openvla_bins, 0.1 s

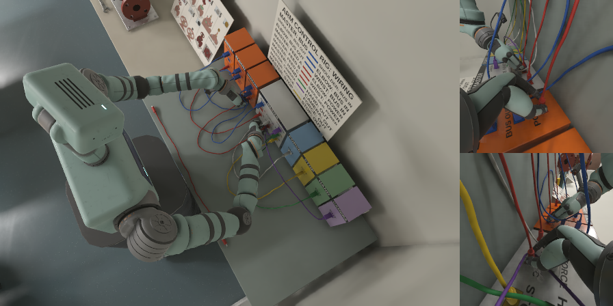R 146 -109 1297, 66 -12 74, -47 -84 27, 4, tips 12 27 104, 13 51 105, 6 37 57. L 69 -234 1338, 61 -11 79, -50 -82 27, 5, tips 12 -26 104, 14 -50 105, 5 -36 57. Base. Camera 2058, 1 -32 -95

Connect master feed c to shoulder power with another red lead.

128 128 128 128 128 128 57 128 127 128 128 128 128 127 128 129 128 128 128 128 128 128 57 128 129 128 128 128 128 128 128 129 128 128 128
